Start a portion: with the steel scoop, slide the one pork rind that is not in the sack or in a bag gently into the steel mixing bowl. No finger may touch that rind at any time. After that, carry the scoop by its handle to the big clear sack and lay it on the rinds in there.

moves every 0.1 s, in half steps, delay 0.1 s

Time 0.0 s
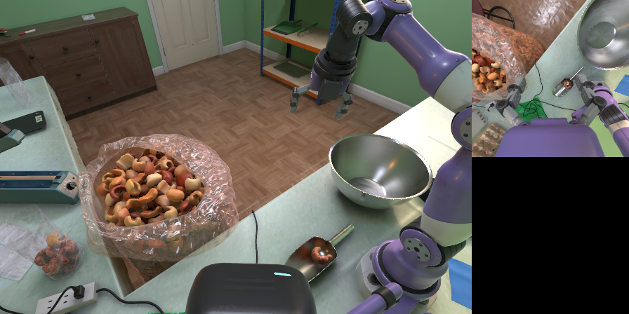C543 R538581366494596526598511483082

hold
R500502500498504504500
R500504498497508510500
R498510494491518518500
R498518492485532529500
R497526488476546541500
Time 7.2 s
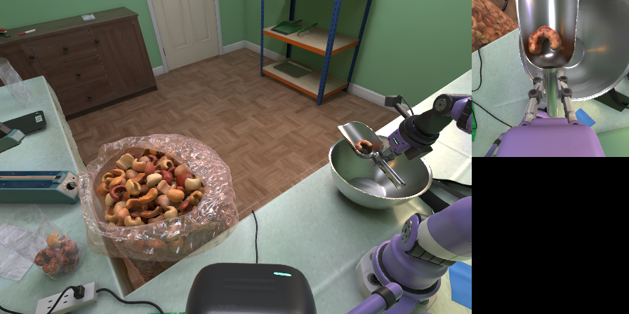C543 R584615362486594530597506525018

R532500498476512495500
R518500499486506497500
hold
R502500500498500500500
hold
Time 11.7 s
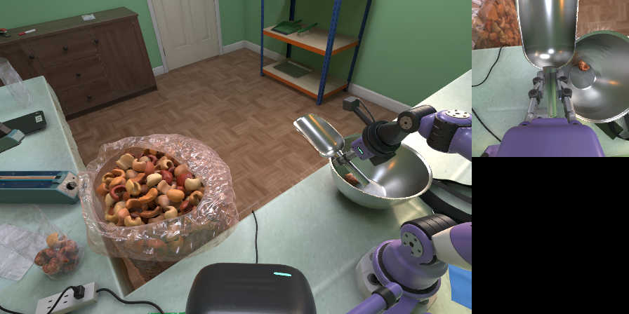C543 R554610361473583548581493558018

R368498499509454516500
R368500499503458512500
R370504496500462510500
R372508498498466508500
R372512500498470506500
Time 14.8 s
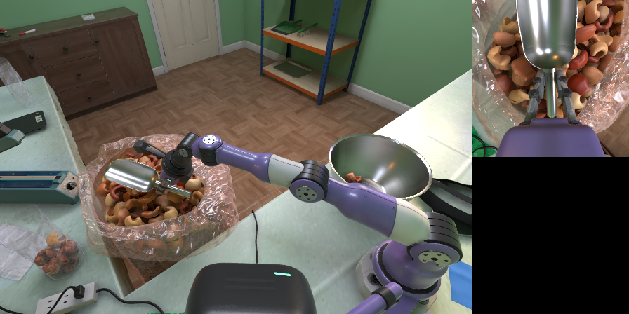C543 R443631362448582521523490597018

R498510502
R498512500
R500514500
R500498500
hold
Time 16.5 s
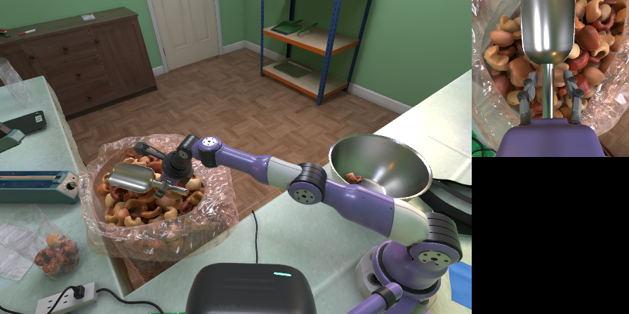C543 R443633363448583521523490597045

R504494500
R508488498
R516476493
R527462489500500502537
R539450484502500504500
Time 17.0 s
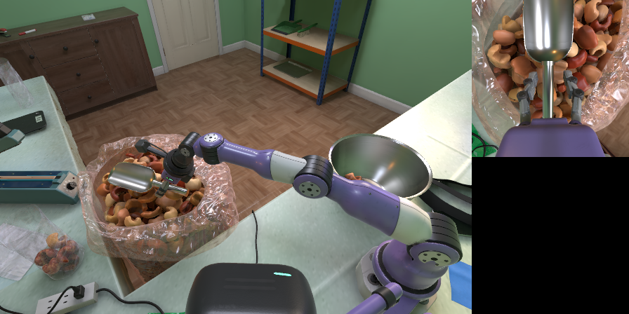C543 R445630362447582521523490597045

R549442480502500506500
R555442477502500508500
R555448479504500510500
R547458482504500510500
R537470484502500506500
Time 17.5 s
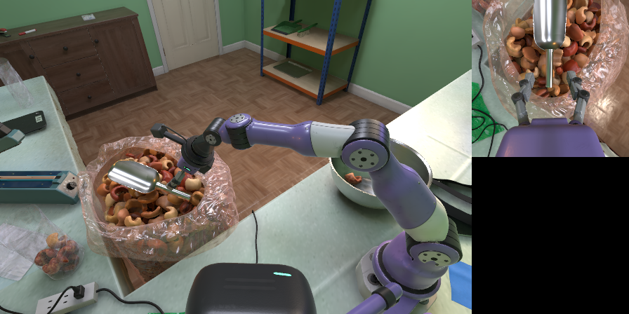C543 R456616357442578523524489596057

R523480489502500504500
R512488493
R504496498
hold
hold
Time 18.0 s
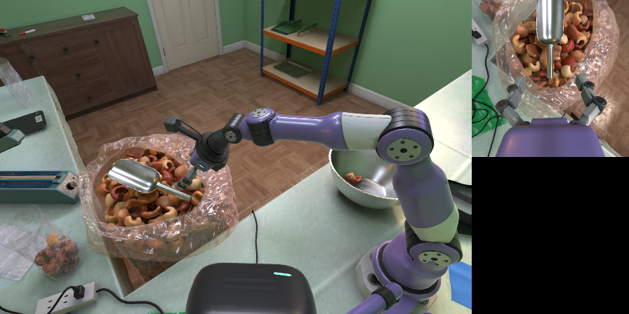C543 R464610354438575525525488596082

hold
hold
hold
hold
hold
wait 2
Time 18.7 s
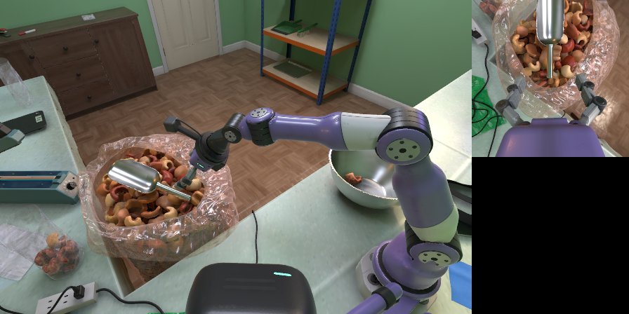C543 R464610354438575525525488596082

hold
hold
hold
hold
hold
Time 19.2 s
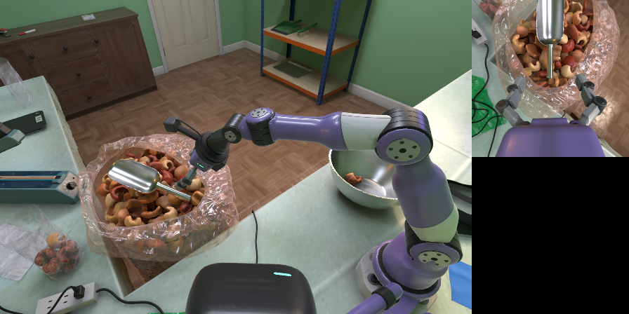C543 R464610354438575525525488596082

hold
hold
hold
hold
hold
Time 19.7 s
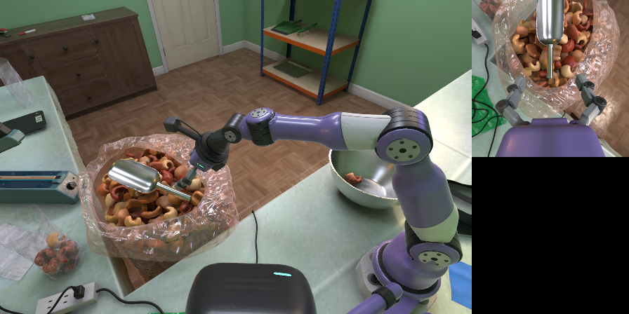C543 R464610354438575525525488596082

done
